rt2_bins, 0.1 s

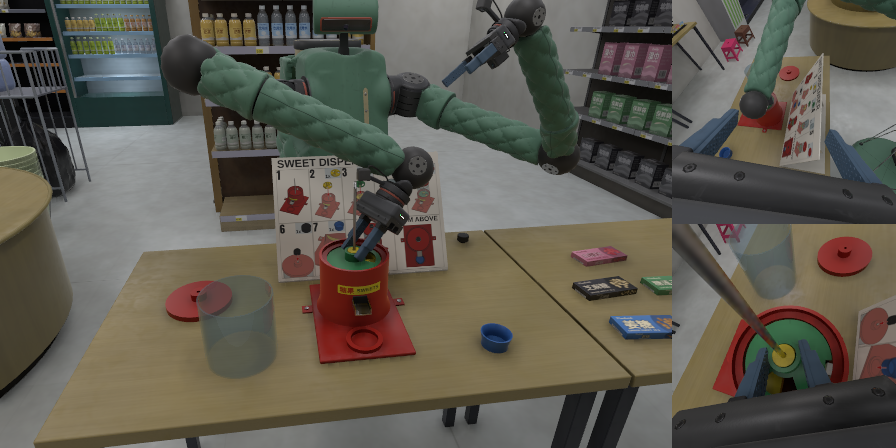R 789 -229 139, 18 -67 -72, -97 -24 -1, 37. L 632 79 457, 9 -81 -57, -93 14 -34, 110. Camera 1517 -506 556, -86 28 -42, 31 95 -1

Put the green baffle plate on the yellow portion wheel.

0 127 128 127 128 128 128 189 128 128 128 128 128 128 0
